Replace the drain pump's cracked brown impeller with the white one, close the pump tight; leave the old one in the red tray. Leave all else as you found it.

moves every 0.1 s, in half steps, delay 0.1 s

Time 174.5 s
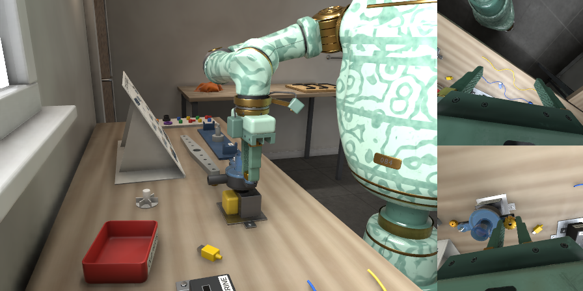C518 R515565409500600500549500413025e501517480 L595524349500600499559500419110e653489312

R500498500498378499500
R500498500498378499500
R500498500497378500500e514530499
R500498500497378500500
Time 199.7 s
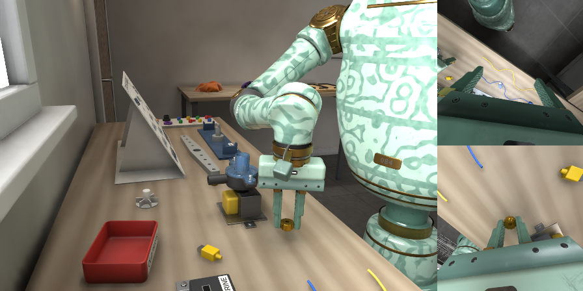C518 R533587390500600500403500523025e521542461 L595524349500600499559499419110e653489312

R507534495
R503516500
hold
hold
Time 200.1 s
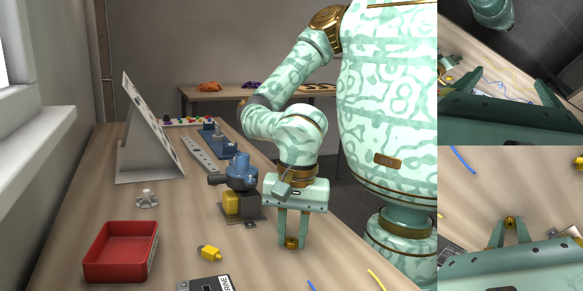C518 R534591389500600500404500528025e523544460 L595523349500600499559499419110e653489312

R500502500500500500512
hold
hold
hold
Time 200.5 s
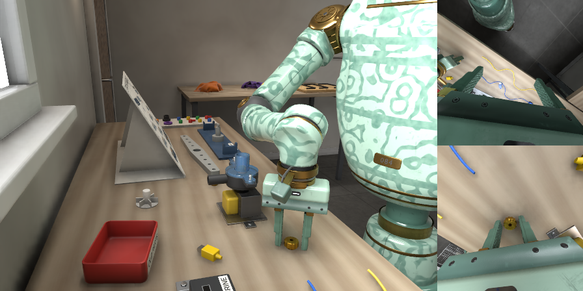C518 R533592389500600500404500528037e523544460 L595524349500600499559500419110e653489312

R500494503
R500472503
R499446502500504500500
R493420512500518500500
R484402526501536498500
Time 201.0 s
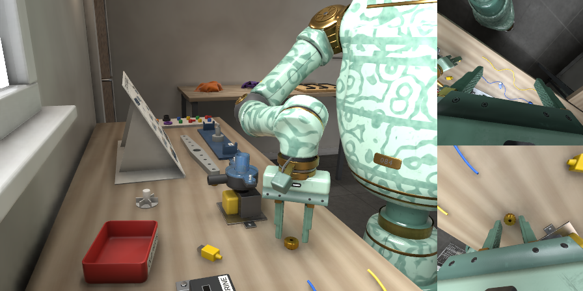C518 R533584390500600500405500530037e518539460 L595524349500600499559500419110e653489312

R472402544501552498500
R461410561501560498510
R453418573501564498500
R450422578501564498500e451426576
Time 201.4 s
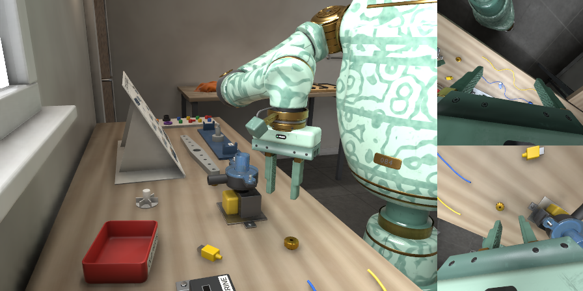C518 R527564400500600499423500563046e505522470 L595524349500600499559500419110e653489312

R450426580501564498500e461428579
R450434580503564500500e470434584
R453470573503558500500e484460580
R459514562501548498500
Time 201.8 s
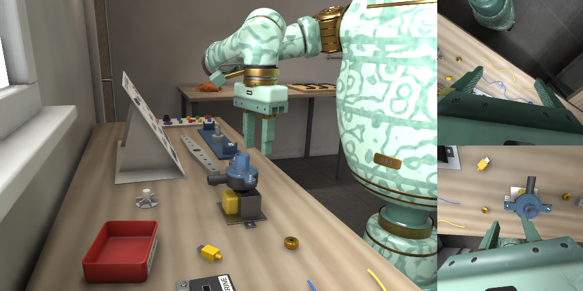C518 R516550416500600499459501591047e499510487 L595524349500600499559500419110e653489312

R477554538501530498500
R491570514
R499560502
R502538501
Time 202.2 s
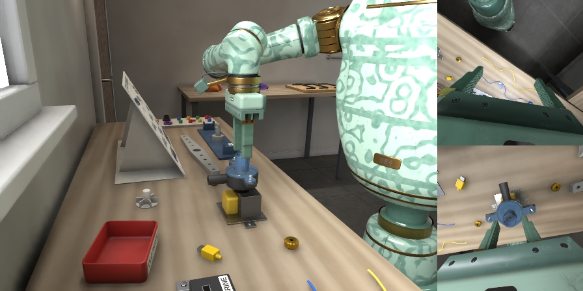C518 R512561423501600500476500597047e501517493 L595523349500600499559500419110e653489312

R502518501
R502504501500500500460
R501498498500500500460
R501498498500500500462
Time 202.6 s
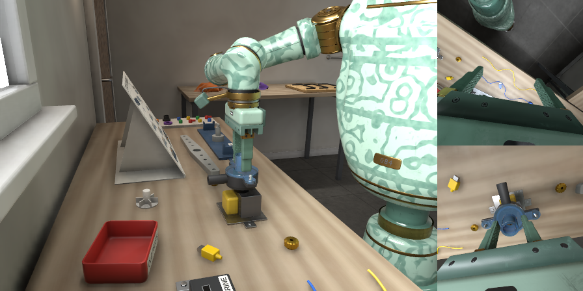C518 R512565423500600500476500597031e502519494 L595523349500600499559499419110e653489312

hold
hold
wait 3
R500488500
R499474502
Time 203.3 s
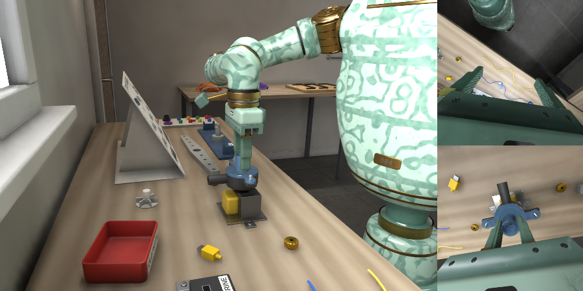C518 R512565423500600500476500597031e501518493 L595524349500600499559499419110e653489312

R499460502
R507452501500504500500
R533452501500518500500
R564460501500536500500
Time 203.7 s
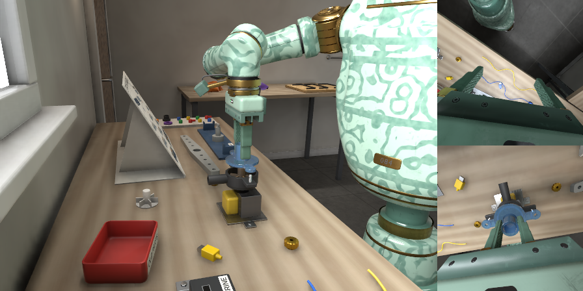C518 R513556423500600500478500598031e499511492 L595524349500600499559499419110e653489312

R588494500502548501500
R601532500503552500500
R597562499501552498500e509536461
R581580499498550499500e515558469
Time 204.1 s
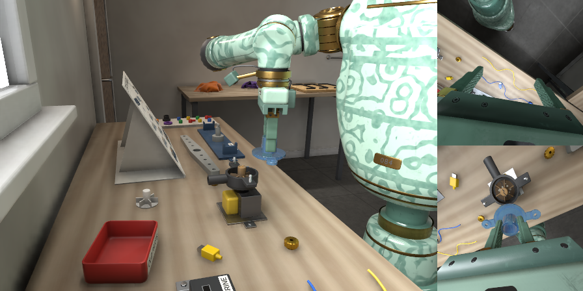C518 R532558422499600500513500599031e499511485 L595524349500600499559499419110e653489312

R551598501498536499500e522572489
R523606501498520499500e528578507
R506596502e529570518
R502576501e525554517
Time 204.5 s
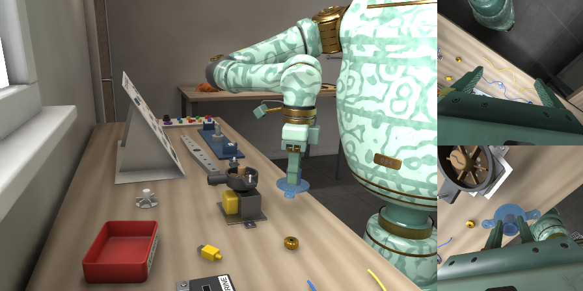C518 R541578422500600500535500594031e504526484 L595524349500600499559499419110e653489312

R499550502
R500530500
R500514500500500500500
hold
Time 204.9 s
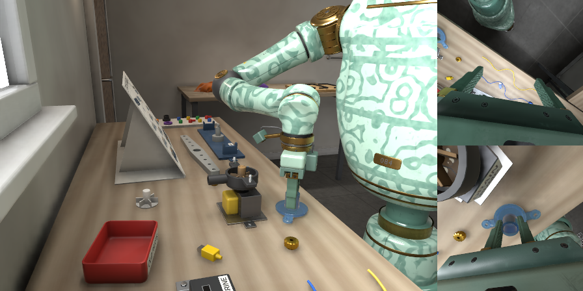C518 R541588422500600500534500594031e507531486 L595523349500600499559500419110e653489312

hold
hold
R499502502500500500515
hold
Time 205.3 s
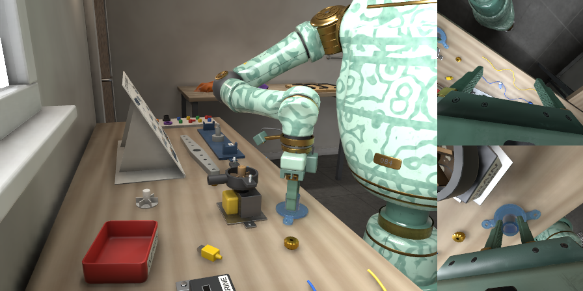C518 R541588422500600500534500594046e507531486 L595524349500600499559500419110e653489312

hold
hold
R500492500
R500468500
R500436500
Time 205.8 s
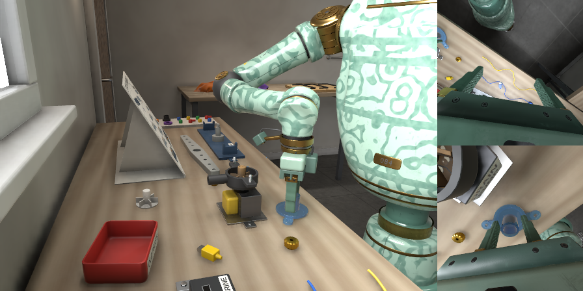C518 R541587422500600500535500594046e506530486 L595524349500600499559499419110e653489312

R497404500500498500500
R490386500502490501500
R458394501502470501500
R421416502501452498482e485450534
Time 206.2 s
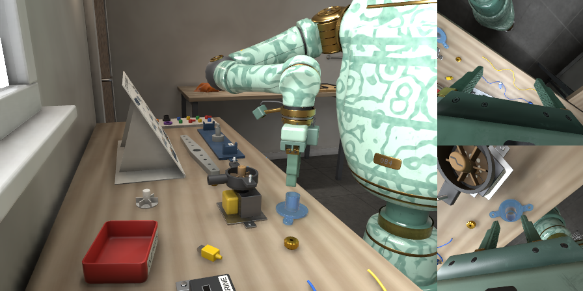C518 R539567422499600499529501596046e500514484 L595524349500600499559499419110e653489312

R389450503501442498500e495484547
R382482502500442500500
R409524501500450500500
R445554501500462500500
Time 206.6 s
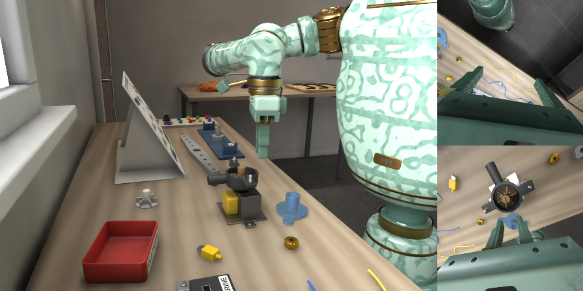C518 R517559422500600500490500599028e500515492 L595524349500600499559499419110e653489312

R476556501499478502500
R493538502
R500520500
R502508501502500501472
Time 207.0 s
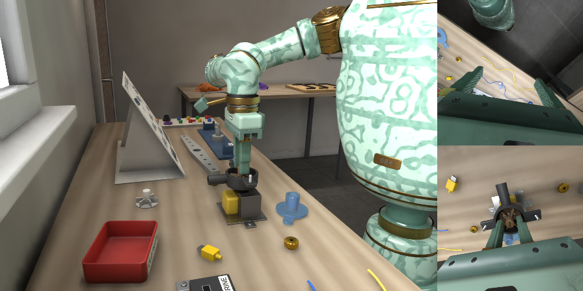C518 R512568423500600500476501597028e502521494 L595523349500600499559500419110e653489312

hold
hold
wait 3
R500488500
R500478500
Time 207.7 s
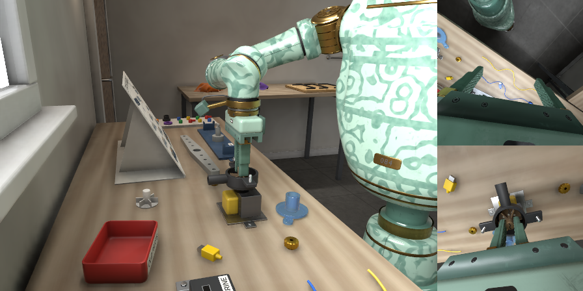C518 R512569423500600500476500597017e502521494 L595524349500600499559500419110e653489312

R500468500
R502464501
R500456500
R500452500
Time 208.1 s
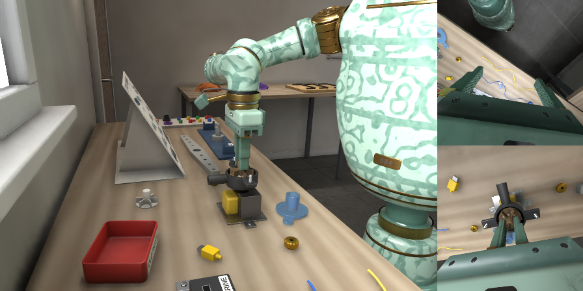C518 R512564423500600500476500597017e501516493 L595523349500600499559499419110e653489312

R502436501
R497432497500502500500
R469438478495510503500
R441458452492520506500
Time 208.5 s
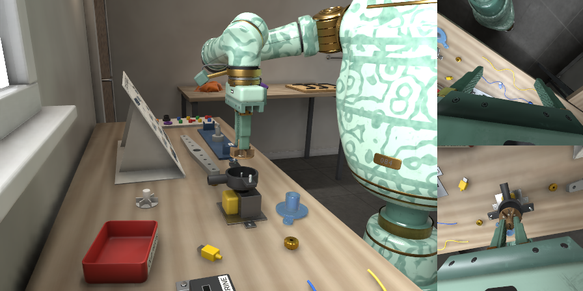C518 R511550422499600499477501597017e498507491 L595524349500600499559499419110e653489312

R421494436491526508500e503512456
R412528428490528510500
R410548427487528510500
R409550425486528511500
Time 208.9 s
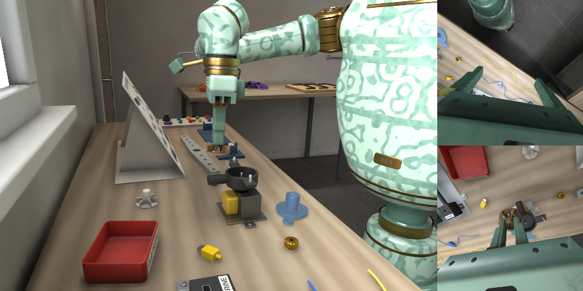C518 R494551408494600494496506600017e500512481 L595524349500600499559499419110e653489312

R410550427486528511500
R410552427484528510500
R412552428484528510500
R416552432484528510500
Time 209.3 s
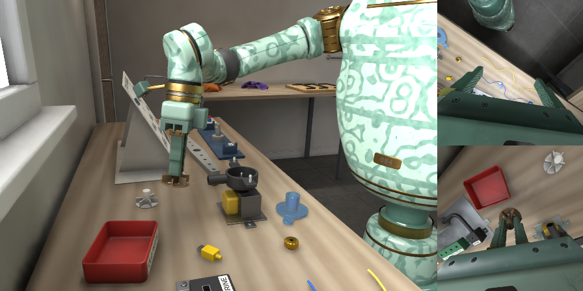C518 R475561393486598486515516598017e504518467 L595524349500600499559499419110e653489312

R432550444482528509500
R452544461482526509500
R474526481489516507500
R491510495496506505500
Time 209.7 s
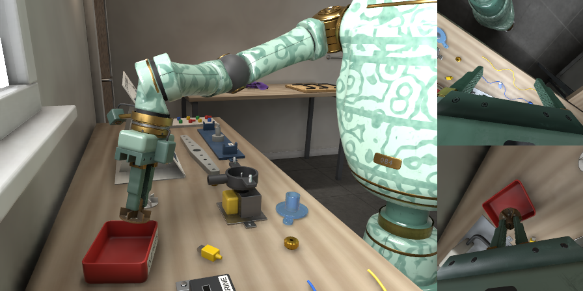C518 R462570382478595479532527591017e508520458 L595524349500600499559499419110e653489312

hold
hold
hold
hold
R500522503500502500500
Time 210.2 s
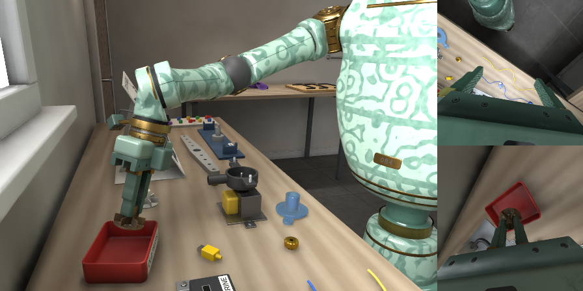C518 R462571382477595479533528590017e508520458 L595524349500600499559500419110e653489312

R499546502
R499556502498502499500
R499552502
R500540503
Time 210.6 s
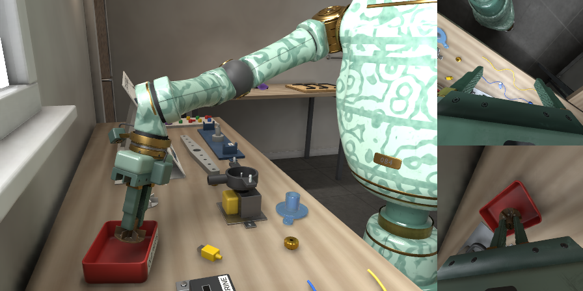C518 R461580382477595478534528590017e510524456 L595524349500600499559500419110e653489312

R500524500500502500500
R500510500
hold
R500500503
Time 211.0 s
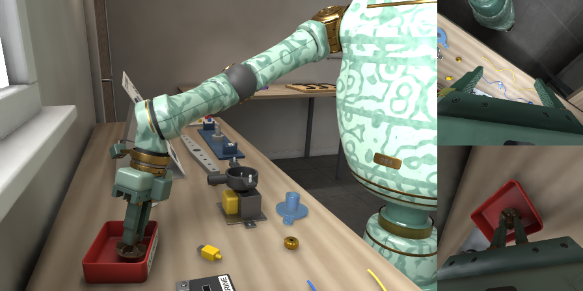C518 R461585382477595479535528589017e511525455 L595523349500600499559500419110e653489312

hold
hold
hold
R502500501500500500511
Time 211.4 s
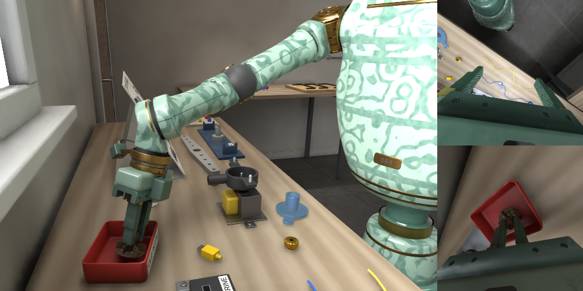C518 R461585382477595478535529589017e511525456 L595524349500600499559500419110e653489312

hold
R500500500
hold
R500494500
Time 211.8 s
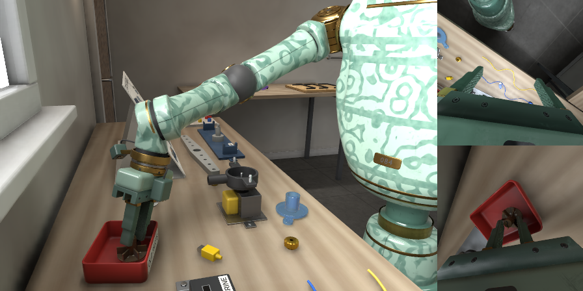C518 R461585382477595478535529589028e511525456 L595524349500600499559499419110e653489312

R502470501
R500440503
R499412514504494501500
R498406534508486499500
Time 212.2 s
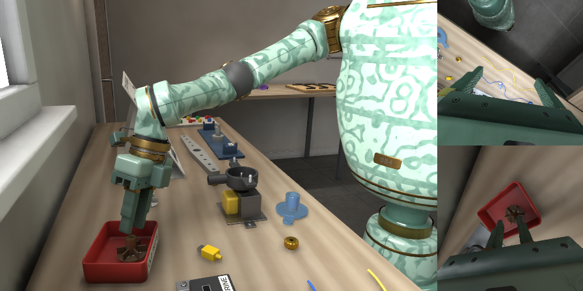C518 R461574384477595479534528590028e508522459 L595524349500600499559500419110e653489312

R493440575514474496500
R488484609518466491506
R486516628519462490500
R488528629519462490500
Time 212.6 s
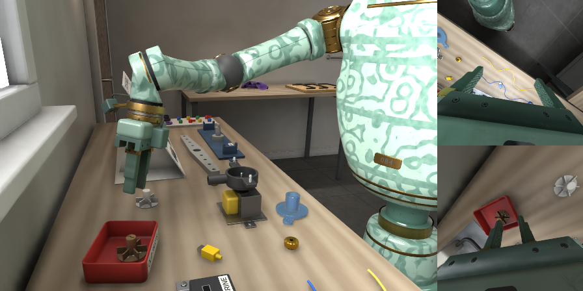C518 R459568403485598486514516598034e503520474 L595524349500600499559500419110e653489312

R489536628520462488500
R489536620519460487500
R492538599516460487500
R496536571514464489500
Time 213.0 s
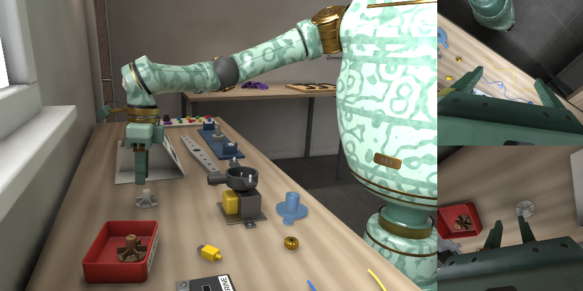C518 R457575427496600496486504599034e503522487 L595523349500600499559500419110e653489312

R499522536509478492500
R501508511
hold
R502498501500500500500
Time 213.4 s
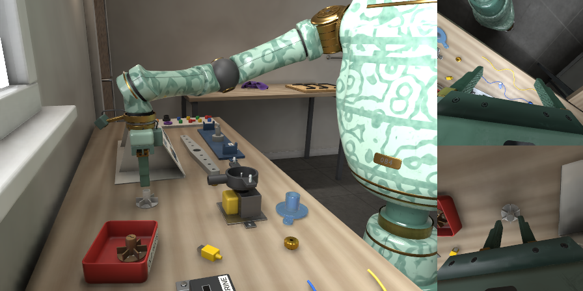C518 R457578432500600499477501597034e503523488 L595524349500600499559500419110e653489312

R502502501
R502522501
R503542500
R503544500
